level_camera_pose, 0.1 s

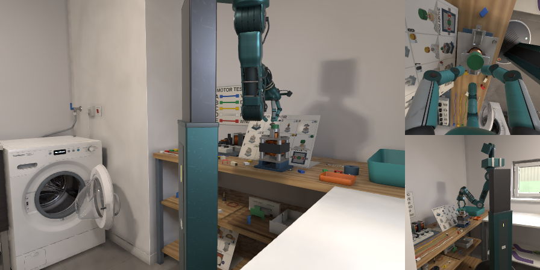R 349 47 1282, 5 100 1, -88 5 -47, 37, tips 0 -26 153, 24 14 152, -23 13 153. Base. Camera 296, 0 10 99, 100 0 0
R587512570505600501412505453037t500500500i500500500m500500500 B500500500

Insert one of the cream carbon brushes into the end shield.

R578516577495600494408493462030t500501500i499499500m501499500
